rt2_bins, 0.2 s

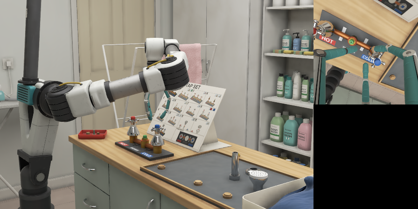R 499 -118 1040, 0 1 -100, -10 -99 -1, 47, tips 0 -30 199, 26 15 199, -26 15 199. Base. Camera -576 -1606 1430, 58 79 -18, 81 -59 -1

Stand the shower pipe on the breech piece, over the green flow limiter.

0 130 83 128 127 127 146 186 128 128 128 128 128 128 128 128 128 128 128 128
